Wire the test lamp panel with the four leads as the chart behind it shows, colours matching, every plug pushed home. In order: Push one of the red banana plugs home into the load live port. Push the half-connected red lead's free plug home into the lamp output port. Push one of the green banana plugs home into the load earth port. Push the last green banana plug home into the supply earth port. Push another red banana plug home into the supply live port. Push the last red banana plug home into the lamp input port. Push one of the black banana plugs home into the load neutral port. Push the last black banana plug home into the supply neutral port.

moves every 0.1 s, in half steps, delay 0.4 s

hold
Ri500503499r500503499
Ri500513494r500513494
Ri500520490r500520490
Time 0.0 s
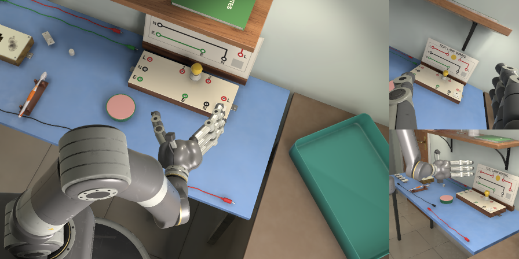C565 R523775383515522596595469492152t500408676i530590678m500590678r470590678e478667309

Ri500527483r500527483
Ri500521485r500521485
Ri500514489r500514489
Ri500507494r500507494
hold
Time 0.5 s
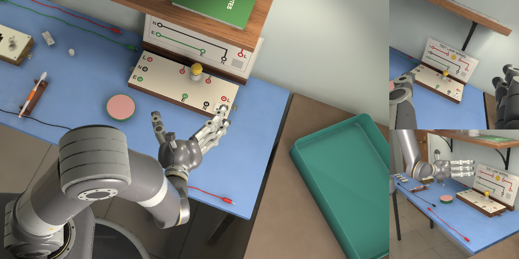C565 R523775383515522596595469492152t500408676i530606671m500590678r470606671e478667309

hold
B505500500
B518500500
B534500500
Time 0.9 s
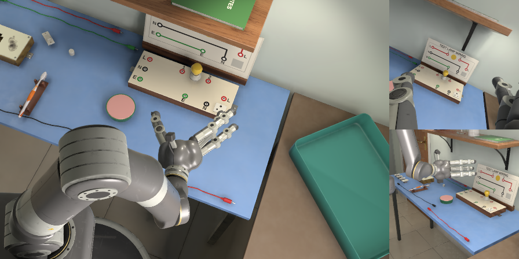C565 R523775383515522596595469492152t500407676i530624658m500590678r470624658e478667309

B544500500
B546500500
B541500500
B528500500
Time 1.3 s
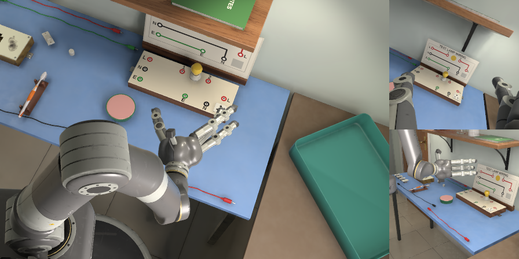C565 R523774388515521596595469492152t500407676i530625657m500590678r470625657e478667312

B512500500
hold
hold
hold
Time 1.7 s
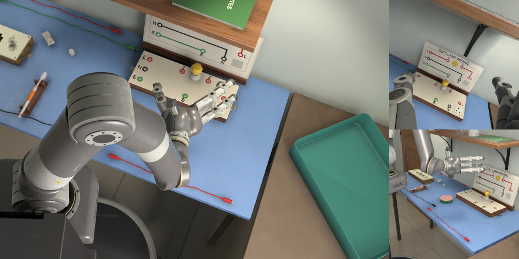C565 R523775408515522596595469492152t500407676i530625657m500590678r470625657e478667331

hold
hold
hold
R495508497499500512500t500508500m500492500
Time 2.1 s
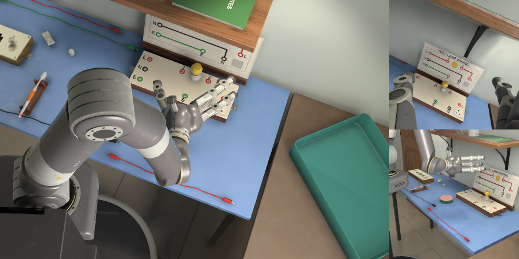C565 R523775409515522596595469492152t500407676i530625657m500590678r470625657e478667334

R490516493499500526500t500512500m500488500
R487522494497500532500t500511500m500489500
R487528494494502533500t500509499m500490499
R485530494493502534500t500507499m500489499
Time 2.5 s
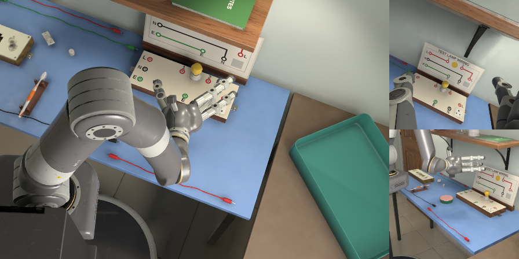C565 R523775409515522596595470492152t500408676i530625657m500590678r470625657e478667334

R483528493490500535500t500507499m500489499
R486528492489500534500t500506500m500488500
R486528492487502532500t500507500m500487500
R484528491484502533500t500508500m500487500
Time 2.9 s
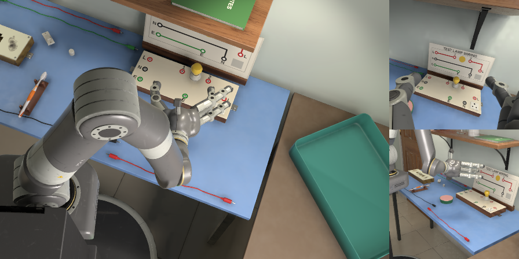C565 R520780407511527596599491491132t500420676i530625657m500576678r470625657e480668335

R481526492483502532500t500509500m500487500
R481526492482502529500t500509500m500487497
R481526492480502528500t500509500m500488492
R481526492479502529500t500510500m500487484
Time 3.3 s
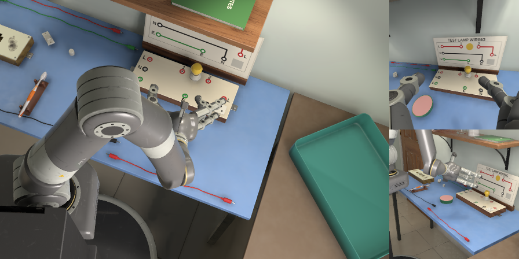C565 R516787405502537593597520490106t500429676i530625657m500559678r470625657e481669336

R480526491478502528500t500510500m500488486
R481526489476504527500t500510500m500489491
R480524491477506525500t500510498m500490497
R480524491476506524500t500512490m500494499
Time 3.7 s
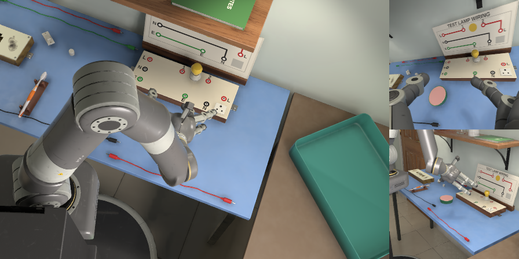C565 R512793404495547588591539485083t500438676i530625657m500544674r470625657e479668338

R480526491474506523500t500512487m500495500
R480526491474506523500t500511485m500496500
R477524491474508523500t500511490
R478524489472508522500t500509494
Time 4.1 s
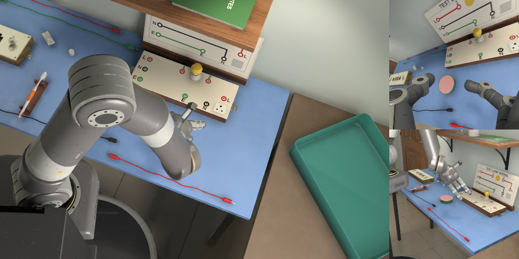C565 R507800401485561578578556472053t500451675i530625657m500528660r470625657e477668340

R478524489472508522500t500507498
R477524491472510522500t500505500
R477524491472512519500
R478522489473512518500t500504499i500499501m500496498r500499501
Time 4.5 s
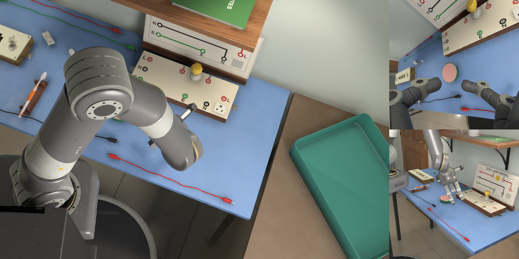C565 R502806399477571566565562456033t500466659i530625657m500523660r470625657e476667343

R478522489473512518500t500503500i500501500m500499500r500501500
R478522489472514519500t500502499i500499501m500496498r500499501
R476524488472514519500t500505498i500494505m500492497r500494505e505508521
R476524488473514518500t500501501i500500499m500502501r500500499e507510522
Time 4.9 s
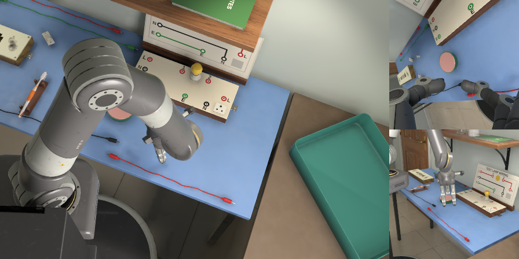C565 R496811396469579553551560438027t500472658i530624657m500523660r470624657e475668348

R478522489474516516500t500500501
R478522489472518515500i500505496r500505496
R476524488472518515500i500505496r500505496
R476524488474518516500i500505496r500505496
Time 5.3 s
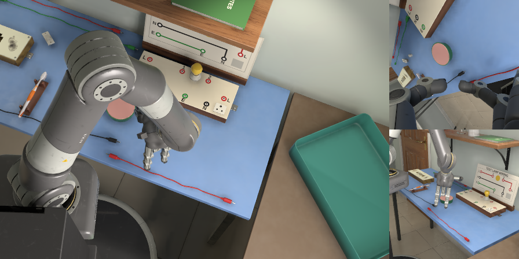C565 R492816394463583541536553424020t500475657i530621660m500518658r470621660e475670353

R476524488474520516500
R476524488475520514500i500502498r500502498
R475524487476520513500
R476524486476522513500
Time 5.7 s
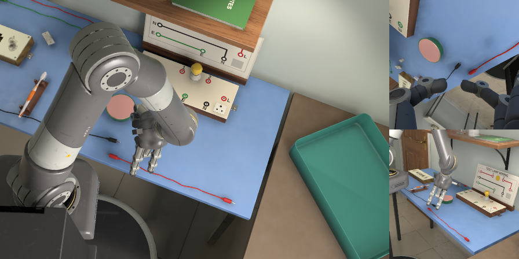C565 R486822390456585527517538409023t500475658i530622660m500522660r470622660e476672360

R475524487475524514500
R476526488478524514500
R476530486479524512500
R475534483478524511500
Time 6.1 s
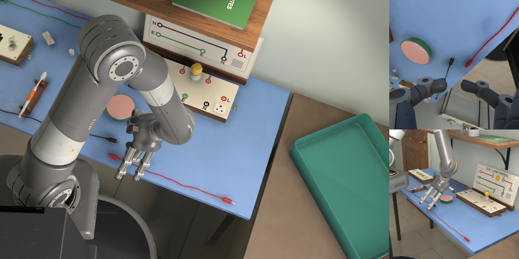C565 R480827388450584519498521402024t500475658i530624657m500522660r470624657e478677367

R474538484479524512500
R478544487486518510500
R484542491492510504500
R492526494496504502500
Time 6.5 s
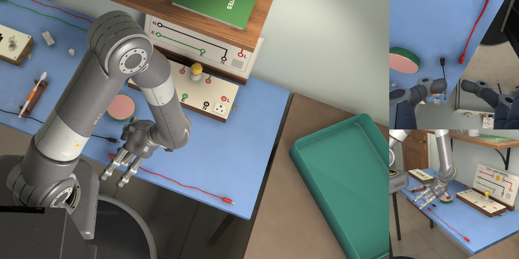C565 R475834384444582515477502403024t500475658i530625657m500522660r470625657e481682375

hold
hold
hold
R498508499
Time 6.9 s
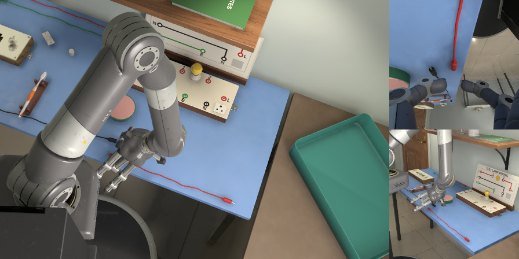C565 R470842382441579513466491406024t500475658i530625657m500522660r470625657e487691382

R497520498
R496528495498500499500
R496532495
R495528497
